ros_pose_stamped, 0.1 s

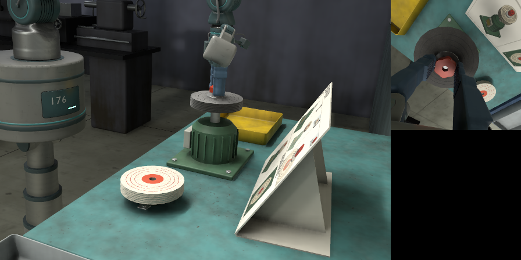R 698 143 219, 1 0 -100, 71 -71 1, 43. Camera 1328 -778 489, -57 75 -33, 78 62 5
pose: {position: {x: 0.6980, y: 0.1426, z: 0.2188}, orientation: {x: 0.924, y: 0.382, z: 0.006, w: 0.001}}
gripper: {position: 0.0430}

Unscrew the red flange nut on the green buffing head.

pose: {position: {x: 0.6994, y: 0.1435, z: 0.2193}, orientation: {x: 0.910, y: 0.414, z: 0.006, w: 0.001}}
gripper: {position: 0.0335}
